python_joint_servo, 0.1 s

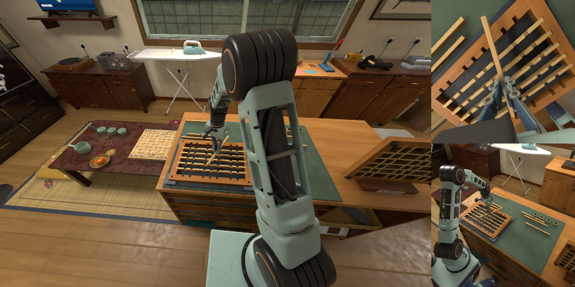R joints -26 35 -7 102 6 43 42, 497 177 97, 0 0 -100, -43 -90 0, 9. Torso joints 340. Base. Head 5 48. Camera -1 142 695, 67 6 -74, 9 -100 0
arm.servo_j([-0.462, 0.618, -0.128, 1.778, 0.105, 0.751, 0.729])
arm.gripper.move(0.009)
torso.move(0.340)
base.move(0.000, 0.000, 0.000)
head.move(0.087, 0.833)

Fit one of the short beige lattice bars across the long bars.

arm.servo_j([-0.535, 0.634, -0.081, 1.742, 0.077, 0.764, 0.707])
arm.gripper.move(0.000)
head.move(0.088, 0.833)
